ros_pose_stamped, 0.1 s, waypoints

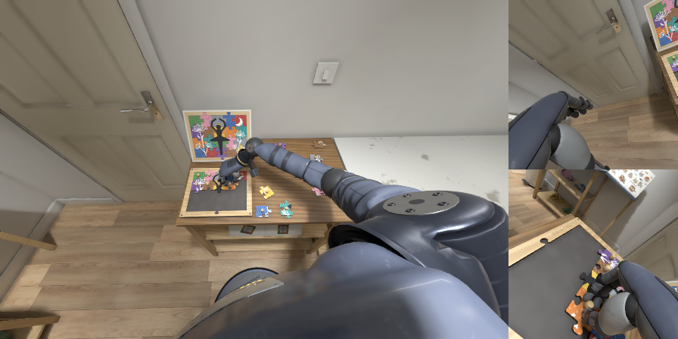R 534 -113 30, -1 7 -100, 27 96 6, 7, tips 15 35 124, 24 58 126, 6 55 125, -10 40 64, -21 39 58. L 351 356 385, 0 0 -100, -100 0 0, 96, tips 15 12 123, 21 -106 124, 4 -106 125, -13 -107 122, -28 -104 102. Base. Head -26 54. Camera 116 -32 697, 53 -26 -81, -44 -90 0
right_pose: {position: {x: 0.5340, y: -0.1134, z: 0.0296}, orientation: {x: -0.135, y: -0.990, z: -0.033, w: 0.010}}
right_gripper: {position: 0.0069}
right_thumb: {thumb_x: 0.0154, thumb_y: 0.0346, thumb_z: 0.1242}
right_index: {index_x: 0.0236, index_y: 0.0583, index_z: 0.1255}
right_middle: {middle_x: 0.0060, middle_y: 0.0547, middle_z: 0.1251}
right_ring: {ring_x: -0.0096, ring_y: 0.0404, ring_z: 0.0642}
right_little: {little_x: -0.0208, little_y: 0.0395, little_z: 0.0583}
left_pose: {position: {x: 0.3507, y: 0.3557, z: 0.3855}, orientation: {x: 0.707, y: -0.707, z: 0.000, w: 0.000}}
left_gripper: {position: 0.0960}
left_thumb: {thumb_x: 0.0150, thumb_y: 0.0120, thumb_z: 0.1231}
left_index: {index_x: 0.0211, index_y: -0.1057, index_z: 0.1242}
left_middle: {middle_x: 0.0040, middle_y: -0.1062, middle_z: 0.1253}
left_ring: {ring_x: -0.0125, ring_y: -0.1069, ring_z: 0.1215}
left_little: {little_x: -0.0281, little_y: -0.1044, little_z: 0.1022}
base: {forward: 0.0000, left: 0.0000, turn_left: 0.000}
head: {pan: -0.451, tilt: 0.943}

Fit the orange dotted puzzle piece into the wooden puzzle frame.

right_pose: {position: {x: 0.5341, y: -0.1134, z: 0.0304}, orientation: {x: -0.135, y: -0.990, z: -0.033, w: 0.010}}
right_gripper: {position: 0.0052}
right_index: {index_x: 0.0233, index_y: 0.0578, index_z: 0.1252}
right_middle: {middle_x: 0.0059, middle_y: 0.0542, middle_z: 0.1251}
right_ring: {ring_x: -0.0103, ring_y: 0.0406, ring_z: 0.0653}
right_little: {little_x: -0.0205, little_y: 0.0395, little_z: 0.0583}
left_pose: {position: {x: 0.3505, y: 0.3565, z: 0.3858}, orientation: {x: 0.707, y: -0.707, z: 0.000, w: 0.000}}
base: {forward: 0.0003, left: -0.0001, turn_left: 0.000}
